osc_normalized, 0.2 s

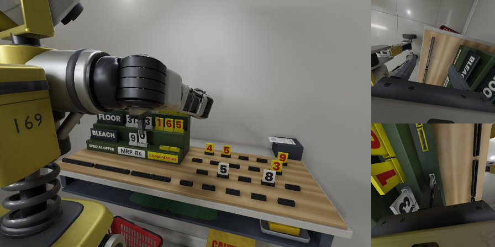R 445 -73 134, 3 -1 -100, -98 17 -3, 5. L 348 204 184, 0 0 -100, 98 -18 0, 80. Base. Camera -298 -344 399, 96 10 -28, 11 -99 2

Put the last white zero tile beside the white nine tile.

[0.000, 0.000, -0.060, 0.000, 0.000, 0.000, 1.00, 0.000, 0.000, 0.000, 0.000, 0.000, 0.000, -0.46, 0.000, 0.000, 0.000]
